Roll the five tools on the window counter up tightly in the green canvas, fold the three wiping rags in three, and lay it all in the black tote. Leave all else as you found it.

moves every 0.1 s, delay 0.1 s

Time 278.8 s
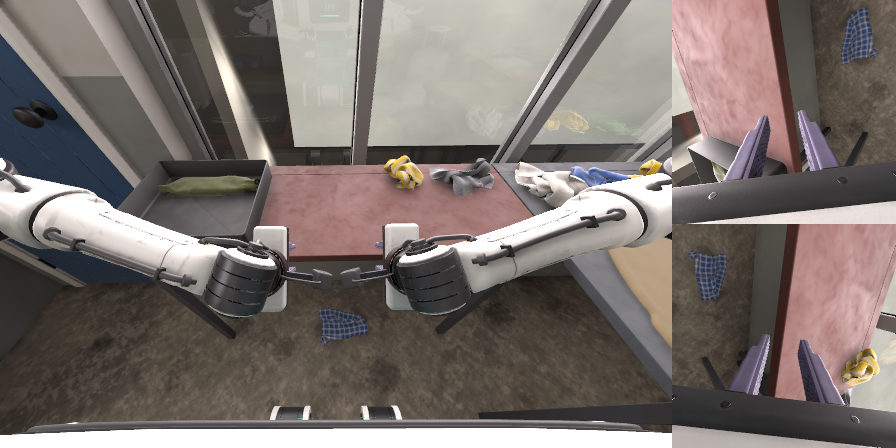C548 R528608317500581559500441581040e599539291 L475609318500581559500559419040e404540293 E500549

R520497479484501500500e512489491 L495490481484500500500e489484494
R520501478483500500500e523491483 L494491482483500500500e490483493
R521503478483500500500 L494490483483500500500e489487493
R522505478483500500506 L493491482483500500500
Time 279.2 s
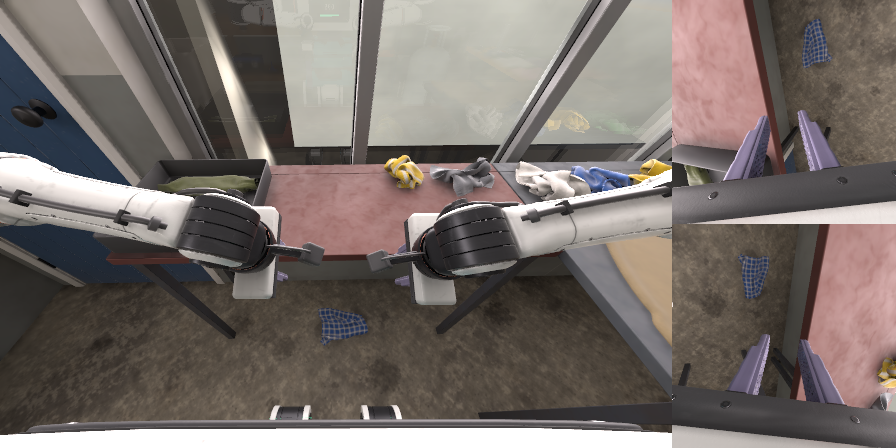C548 R537607308500593537501463593040e610534284 L473604310500593537499537407040e399533290 E500549

R522508478483500500500 L491492483482500500500
R523510478483500500500 L490492484482500500500
R525514477482500500500 L490493483483500500500
R523515478483500500500 L491494484484500500500
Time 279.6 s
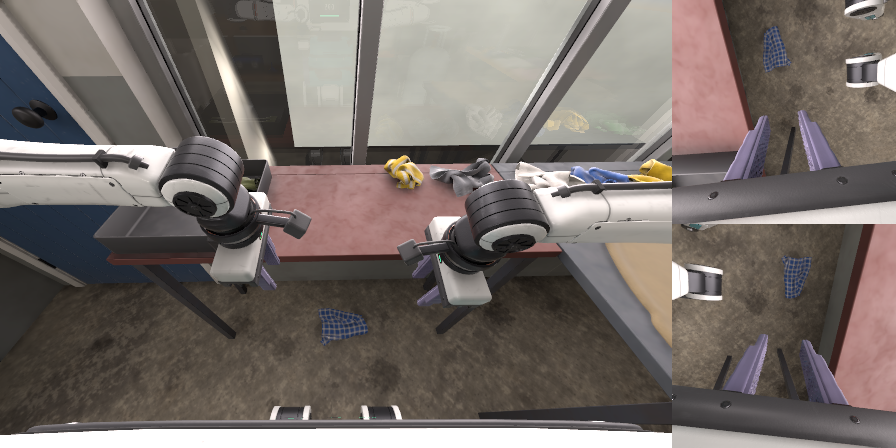C548 R547611298500599512501488599046e619534275 L469601302500599512499512401040e395530287 E500549

R514509486490500500500 L494496491490500500500
hold
hold
hold
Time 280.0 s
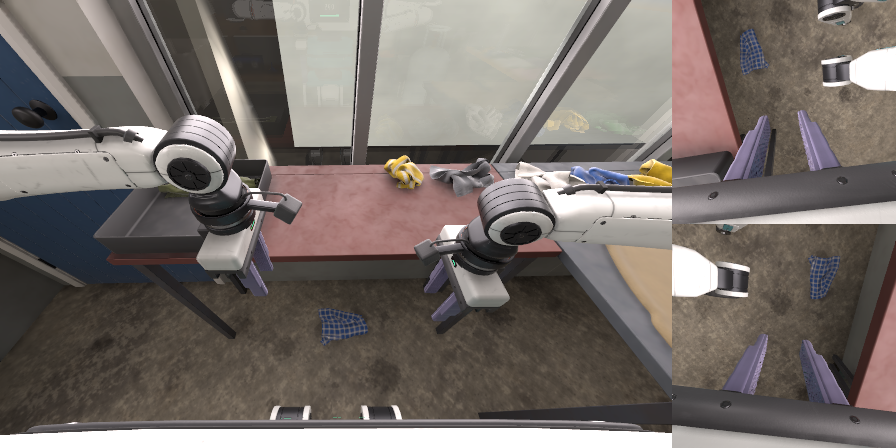C548 R552614293499600500501500600046e623535270 L467599299500600500499500400040e393530285 E500549

hold
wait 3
R500501501
hold
hold
